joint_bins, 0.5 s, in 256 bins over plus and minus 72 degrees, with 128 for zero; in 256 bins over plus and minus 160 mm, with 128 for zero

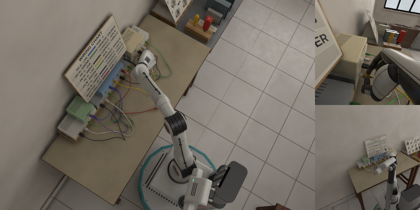R joints 31 24 92 -63 41 101, 659 -456 60, 43 -12 -89, -14 -99 6, 1, tips 24 50 154, 26 80 157, 9 65 88, -14 61 79, -31 59 72. Torso joints 375. Base. Camera 137 379 1973, 12 -31 -94, -86 -52 6

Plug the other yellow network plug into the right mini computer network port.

128 129 126 129 129 127 0 128 131 127 129 125 126 128 128 128 128 128 128 128 128 128 128 128 128 128
